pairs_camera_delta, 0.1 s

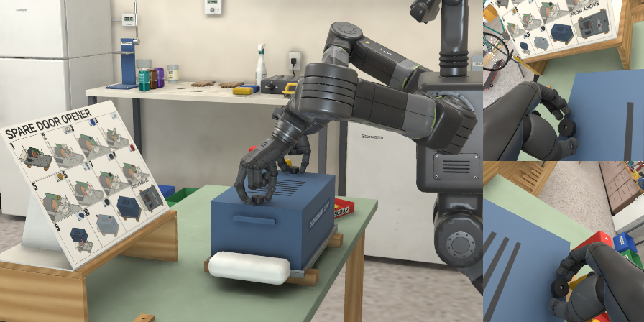R 138 17 1878, 1 97 23, -83 -12 55, 34, tips 15 22 124, 24 71 125, 6 71 125, -10 40 66, -21 39 60. L 36 79 1602, 1 97 23, 94 -9 34, 34, tips 15 -22 124, 24 -71 126, 6 -71 125, -10 -40 66, -21 -39 60. Base. Camera 630, 0 -98 -22

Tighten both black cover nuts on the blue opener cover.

R: position x=+0 y=+0 z=+1 rotation rx=-0.7 ry=-18.9 rz=-3.9 grip=-9 thumb thumb_x=+0 thumb_y=+7 thumb_z=+0 index index_x=+0 index_y=-7 index_z=+0 middle middle_x=+0 middle_y=-7 middle_z=+0 ring ring_x=+0 ring_y=+1 ring_z=+0 little little_x=+0 little_y=+0 little_z=+0 | L: position x=+1 y=+0 z=+0 rotation rx=-0.9 ry=-20.2 rz=-4.6 grip=-11 thumb thumb_x=+0 thumb_y=-8 thumb_z=+0 index index_x=+0 index_y=+8 index_z=+0 middle middle_x=+0 middle_y=+7 middle_z=+0 ring ring_x=+0 ring_y=+0 ring_z=+0 little little_x=+1 little_y=+0 little_z=-1 | base forward=+0 left=+0 turn_left=+0.0
